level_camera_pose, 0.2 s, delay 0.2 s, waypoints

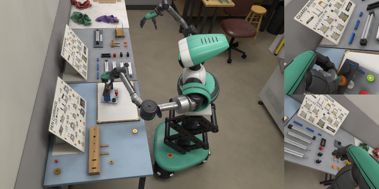R 114 958 1620, 0 100 -1, -99 0 11, 96, tips 15 -12 123, 21 106 124, 4 106 125, -13 107 122, -28 104 102. L -169 1149 1164, -5 100 4, 82 6 -57, 14, tips 15 -32 124, 24 -62 125, 6 -62 124, -10 -43 56, -22 -42 51. Base. Camera 1286, 5 73 68, 100 -6 0
R529739655500600499401500511096t500500500i500500500m500500500r500500500l500500500 L458787541495600504582506443014t500500500i500500500m500500500r500500500l500500500 B500500500

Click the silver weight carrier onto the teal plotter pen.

R529739655500600500401500512096 L458789541495600504582506443000t500492498i499505498m500504498r500501500l501501501
